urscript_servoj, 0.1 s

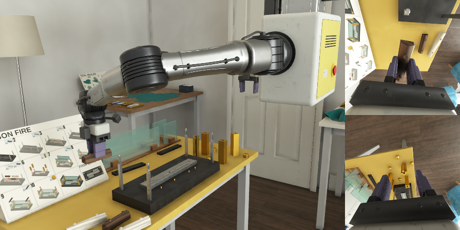R joints 61 82 -65 135 84 -90 -36, 340 -360 1109, 0 0 -100, -100 1 0, 60. L joints 86 70 -107 91 88 -69 -76, 493 494 1011, 1 1 -100, -99 14 -1, 23. Torso joints 458. Base. Camera -319 1151 1369, 59 -78 -23, -80 -60 -3
servoj([1.0584, 1.4240, -1.1414, 2.3623, 1.4642, -1.5691, -0.6343]) # right
rq_move(93) # right
servoj([1.5057, 1.2188, -1.8623, 1.5853, 1.5315, -1.2128, -1.3350]) # left
rq_move(191) # left
set_torso([0.458])
set_base([0.000, 0.000, 0.0000])

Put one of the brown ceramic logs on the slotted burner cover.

servoj([1.0589, 1.4241, -1.1411, 2.3627, 1.4643, -1.5701, -0.6342]) # right
servoj([1.5188, 1.2191, -1.8385, 1.7672, 1.4904, -1.2602, -1.1335]) # left
rq_move(255) # left
set_base([0.000, 0.000, 0.0003])
